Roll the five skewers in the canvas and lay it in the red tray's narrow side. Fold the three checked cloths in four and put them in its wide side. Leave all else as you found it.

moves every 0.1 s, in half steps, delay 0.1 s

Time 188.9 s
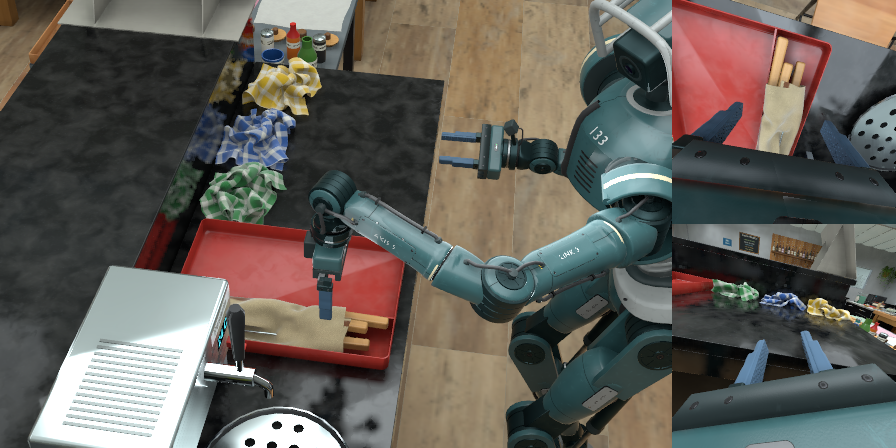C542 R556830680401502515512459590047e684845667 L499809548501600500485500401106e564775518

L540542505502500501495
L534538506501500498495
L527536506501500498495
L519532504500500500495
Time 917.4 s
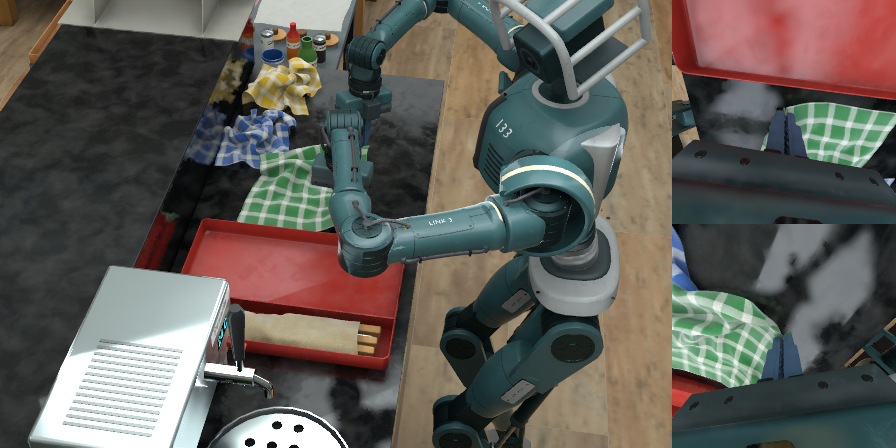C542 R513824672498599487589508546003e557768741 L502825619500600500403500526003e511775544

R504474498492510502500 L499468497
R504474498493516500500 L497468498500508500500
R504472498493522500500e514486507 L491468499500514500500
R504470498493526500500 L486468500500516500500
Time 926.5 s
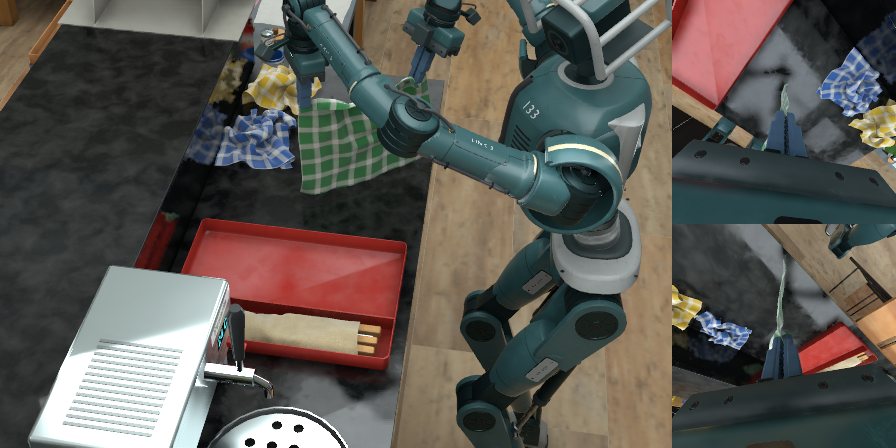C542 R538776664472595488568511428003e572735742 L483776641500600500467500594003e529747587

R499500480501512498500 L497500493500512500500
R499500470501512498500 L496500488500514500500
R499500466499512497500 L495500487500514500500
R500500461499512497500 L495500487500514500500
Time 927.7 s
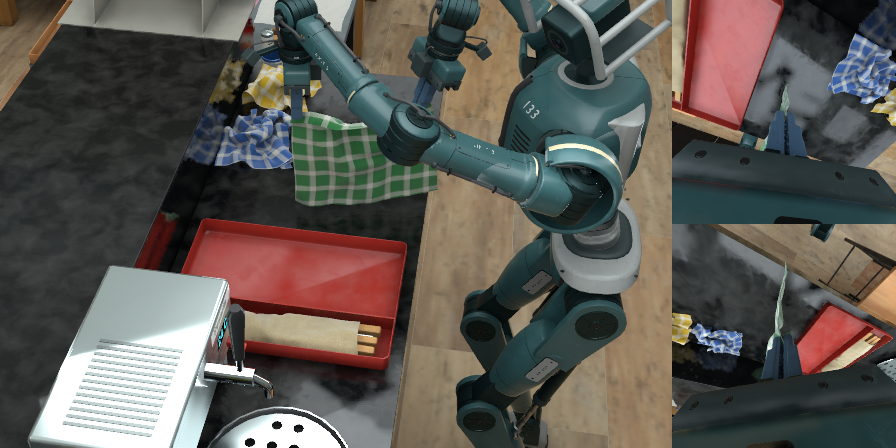C542 R538776637473596497547510412003e563724715 L480776632500600500496500600003e529747581

R499500448499512497500 L492498483500514500500
R499498451498512499500 L492498483500514500500
R500498454500512500500 L494500484500514500500
R499500458501512498500 L496500485500514500500
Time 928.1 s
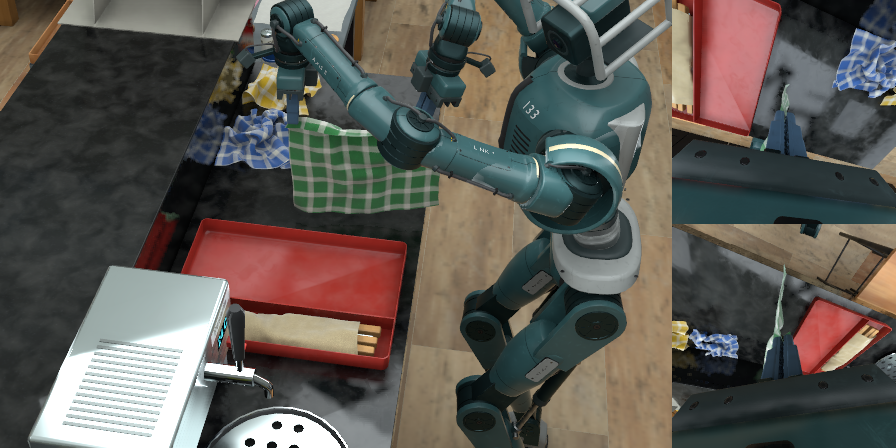C542 R538776625474597500539510408003e561722701 L479776628500600500507500600003e529747579

R499500463501514498500 L496500488500512500500
R499500470499514497500 L496500492500512500500
R500500478499512497500 L497500493500514500500
R501500488500506500500 L498500496
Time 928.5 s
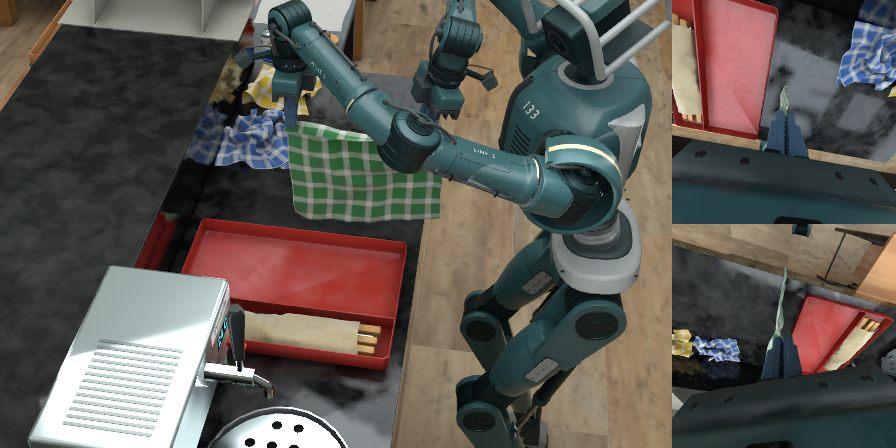C542 R537776618476597503530510405003e561722691 L478776626500600500516500599003e529747577

hold
L500500500
hold
hold
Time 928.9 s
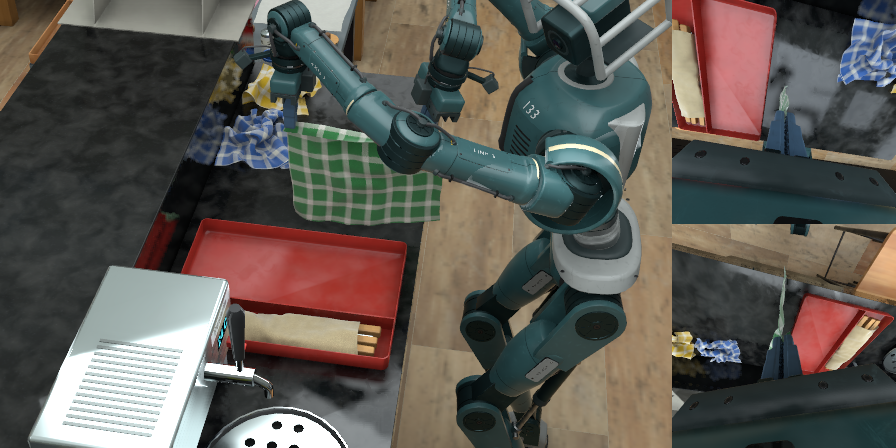C542 R538776617476597504528511404003e562722689 L478776625500600500519500598003e529747577

hold
hold
hold
hold
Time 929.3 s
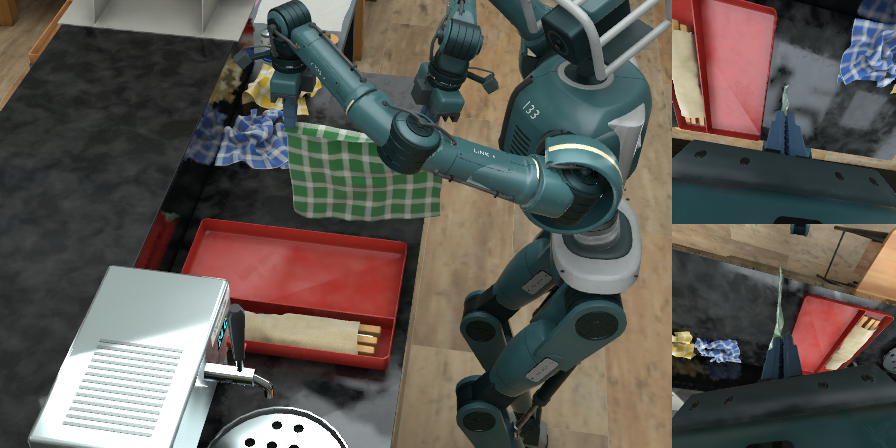C542 R538776617476597504528511404003e562722689 L478776625500600500519500598003e529747577

hold
hold
hold
hold
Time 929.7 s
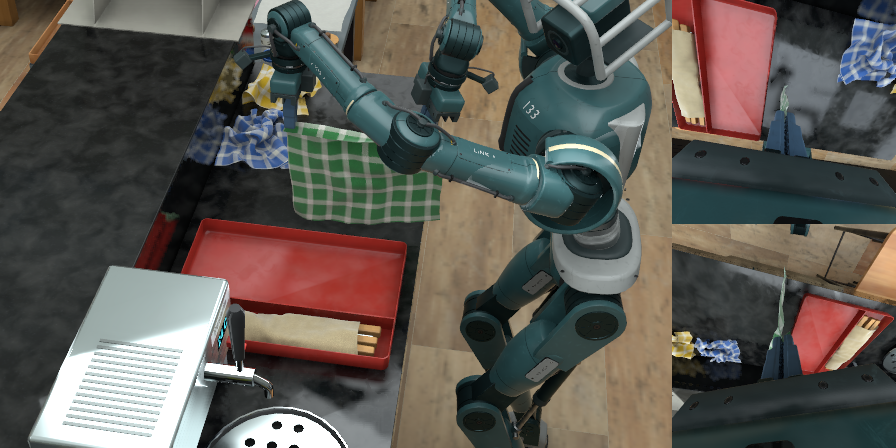C542 R538776617476597504528510404003e562722689 L478776625500600500519500598003e529747577

hold
hold
hold
hold
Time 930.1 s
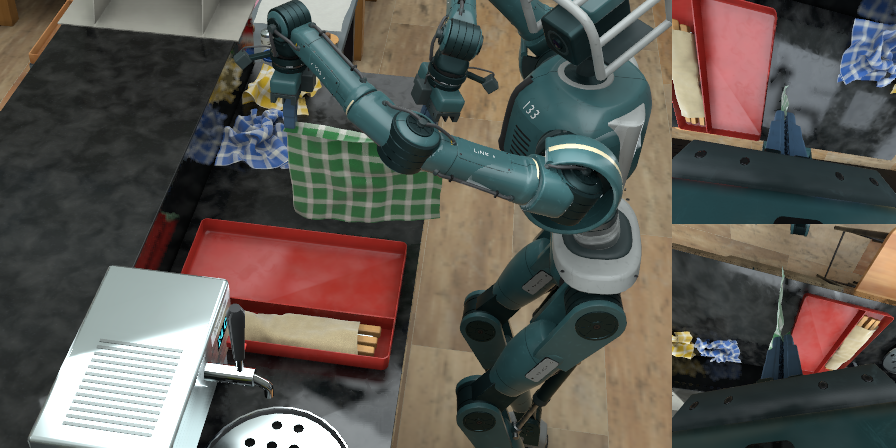C542 R538776617476597504528510404003e562722689 L478776625500600500519500598003e529747577

hold
R498502503 L498502503
R497504508 L496502507
R495504511 L495504511
R494504513e503496509 L494506513
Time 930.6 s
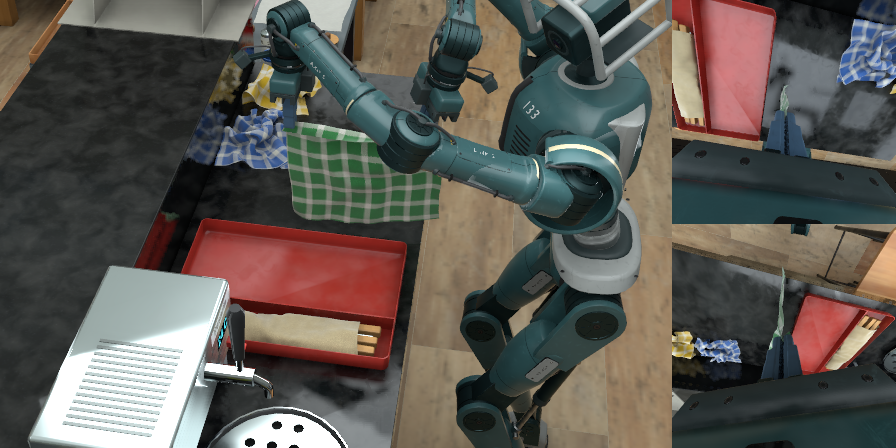C542 R537776617476597504528511405003e561722690 L477776626500600501519499598003e528747578

R495506514 L493506514
R497506515 L494506515
R497506515 L496506517
R499508516 L498508518
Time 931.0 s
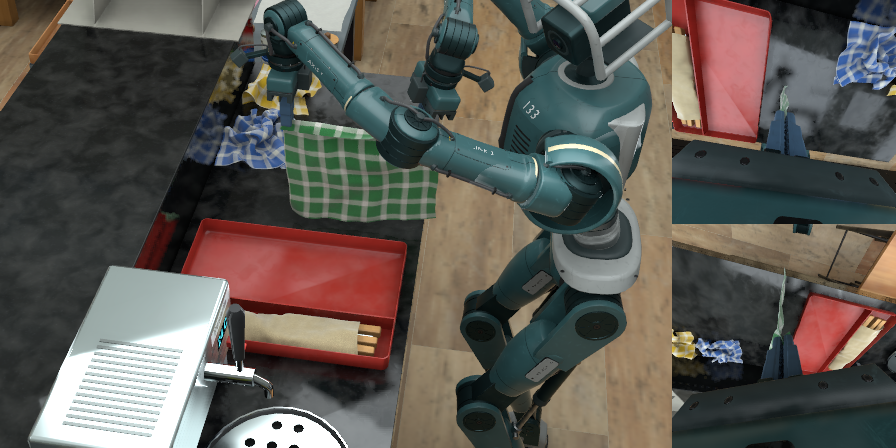C542 R536777620476597504528511405003e561722693 L476777629500600500519500598003e528748582

R500510517 L499510516
R500510517 L502510516
R502512518 L502512518
R504516519 L504514519
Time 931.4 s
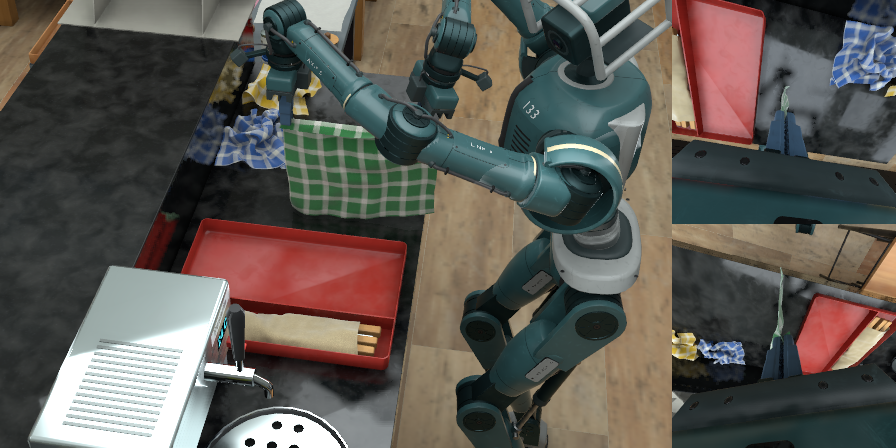C542 R536779624476597504528510405003e561722696 L476779633500600500519500598003e528749585

R503518521 L503516521
R501518520 L503518521
R503520521 L504522522
R504522522 L503522524
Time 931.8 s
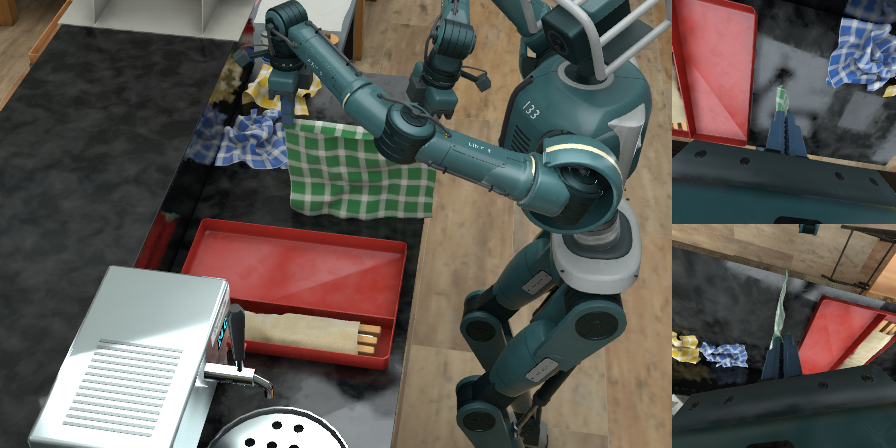C542 R536783628476597504528510405003e560723701 L476783637500600500519500598003e527751587

R503522524 L503522524e500504514
R504524527 L503526524e500504514
R504526527 L505526525
R505526525 L504526527
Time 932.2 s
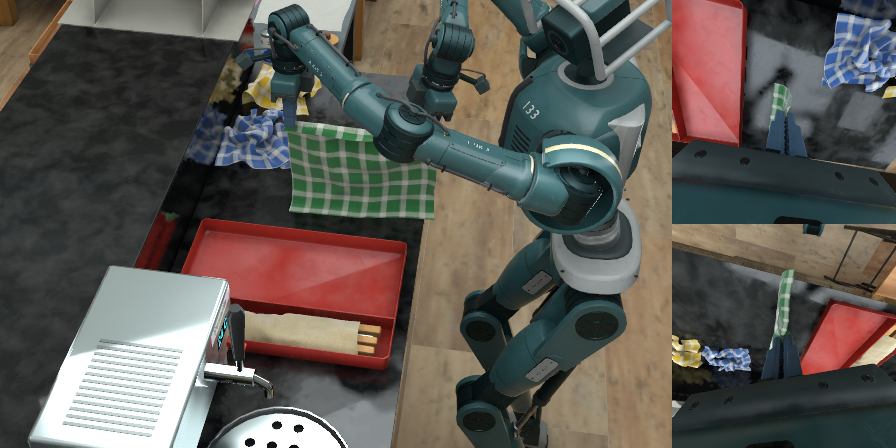C542 R537788634476597504528510405003e560725706 L477788642500600500519500598003e527752590

R505526525e501502520 L504526527
R504528527e503502521 L504526527
R505526525 L505528525
R504528527 L505528525
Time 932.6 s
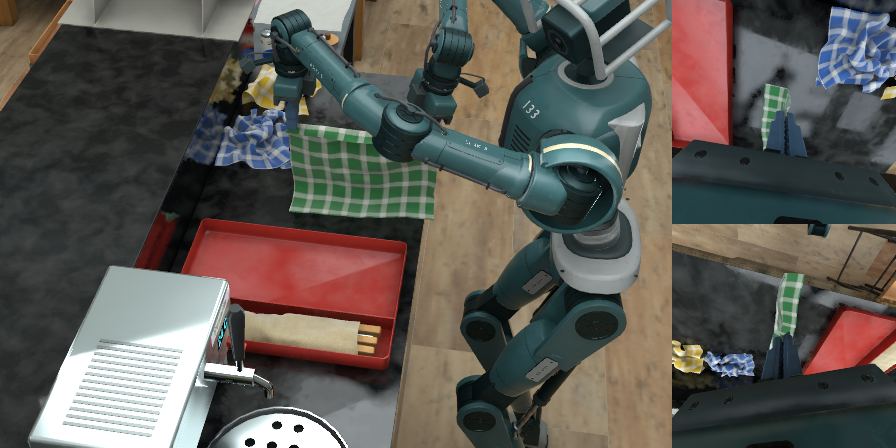C542 R538794639476597504528510404003e560726711 L478794648500600500519500598003e527755594

R502528526 L502526526
R503526524 L502526526
R505526525 L505528525499502502500
R505526525 L503526524
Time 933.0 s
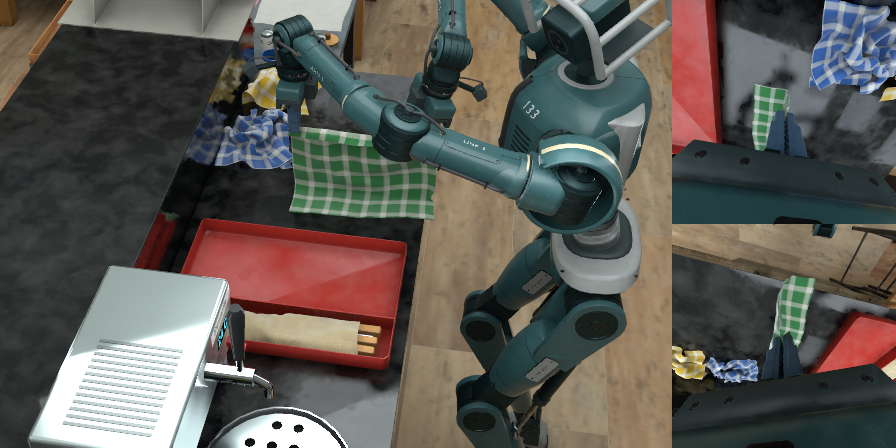C542 R539800645476597504528510404003e560728716 L478800654500600500519500598003e527758598

R505524525 L503524524
R503522524 L503524524
R503522521 L504522522
R503522521 L503520521
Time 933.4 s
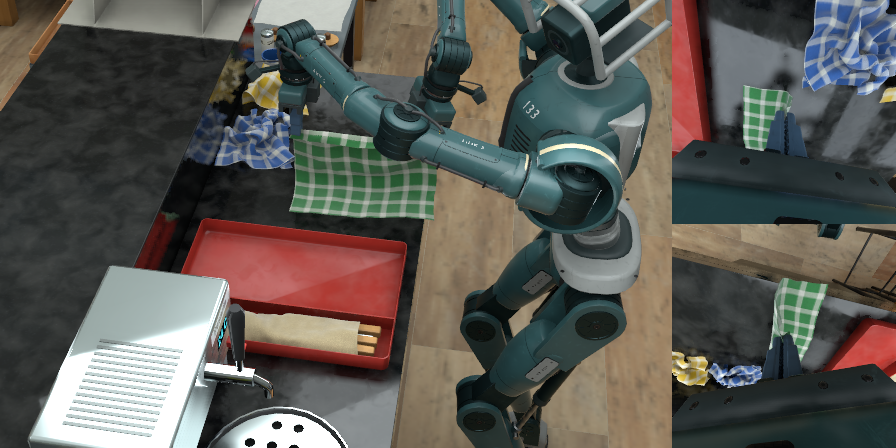C542 R539806651476597504528510404003e560731721 L479806659500600500520500598003e527761603

R504520519 L503518521
R504516519 L504518519
R504516519e505502513 L505516518
R503516517e507502512 L503514517
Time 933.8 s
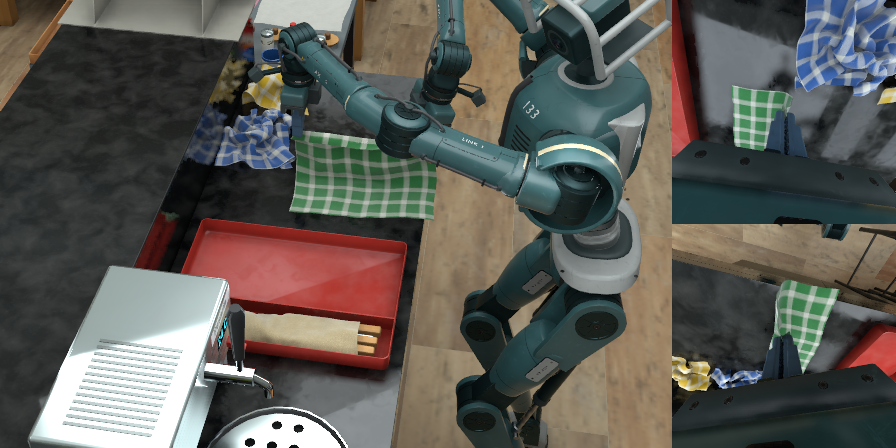C542 R540810655476597504528510404003e560733724 L480810664500600500520500598003e528764607

R503514517e505504513 L502514518
R504514519 L502514518
R503514517 L502514518
R503512514 L502512516
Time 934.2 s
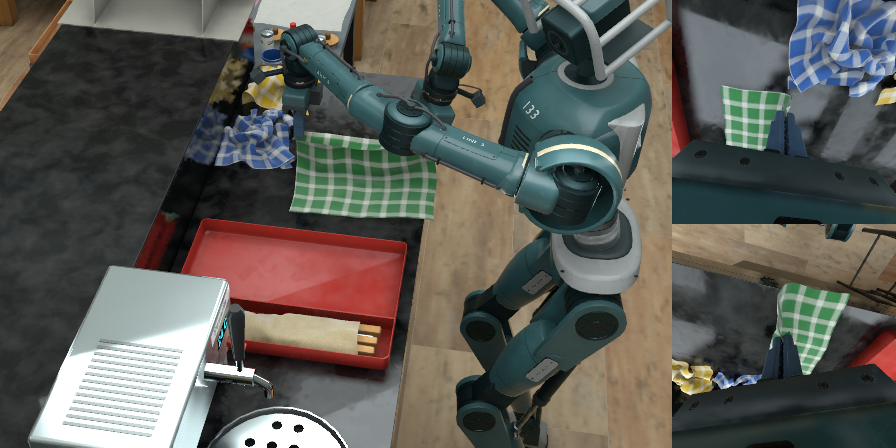C542 R541813659476597504528510405003e561734728 L480813668500600500519500598003e530765612

R501510513 L502510511
R500508510 L502508508
L501504506
hold
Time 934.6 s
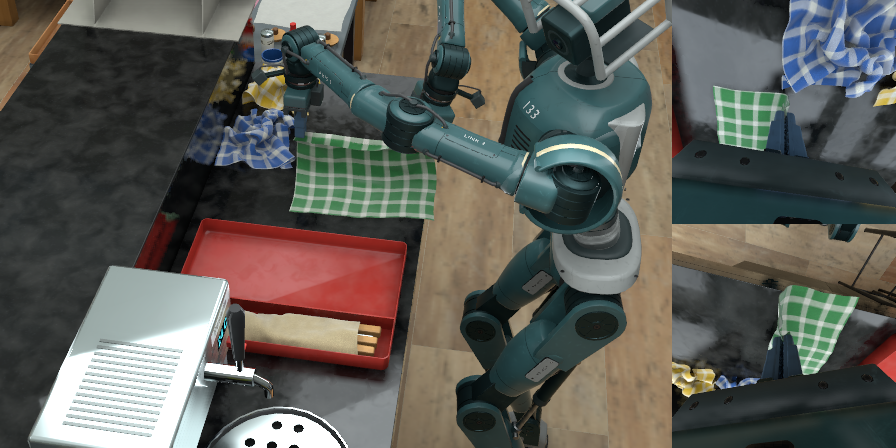C542 R541816662476597504528510405003e561735730 L481816670500600500519500598003e531767616

hold
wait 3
L498500499
hold
hold
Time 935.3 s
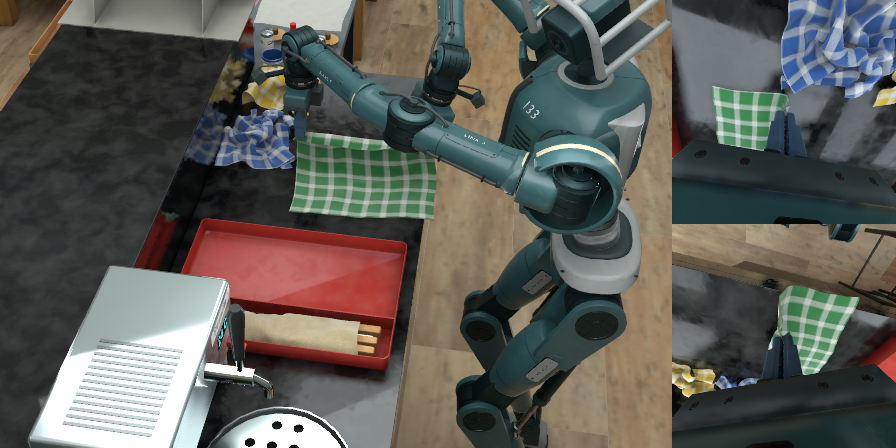C542 R541816662476597504528510405003e561735730 L480816670500600500519500598003e532767616

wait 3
R501500496501494496500 L501500496
R501500491500488493500 L500500490
R499498487501486491500 L498502484
R498498484501486491500 L498502482
